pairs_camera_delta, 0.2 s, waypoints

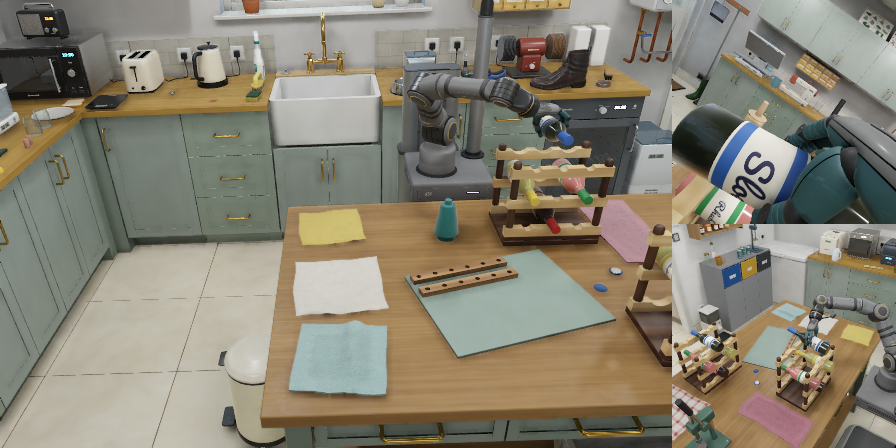R 613 -269 1563, 36 64 67, 93 -31 -20, 48, tips 10 10 104, 20 71 105, 5 70 105. Base. Camera 908, -4 -86 -51

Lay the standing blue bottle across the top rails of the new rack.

position x=+14 y=+37 z=+30 rotation rx=+3.8 ry=-0.5 rz=-3.6 grip=-15 thumb thumb_x=+4 thumb_y=+36 thumb_z=-10 index index_x=-2 index_y=-19 index_z=-3 middle middle_x=+0 middle_y=-18 middle_z=-5 | base forward=+0 left=-1 turn_left=+0.0
